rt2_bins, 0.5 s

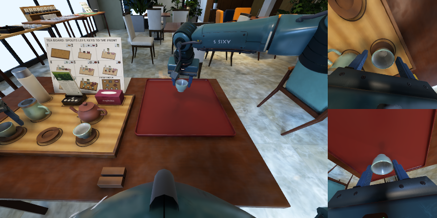R 588 -79 893, 32 -8 -94, 21 98 0, 56. L 394 599 816, 1 1 -100, -69 72 0, 79. Base. Head 0 43. Camera 112 0 1178, 73 0 -68, 0 -100 0

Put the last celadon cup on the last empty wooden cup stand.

0 160 185 153 130 128 200 147 128 128 128 128 128 128 71 128 128 128 128 128
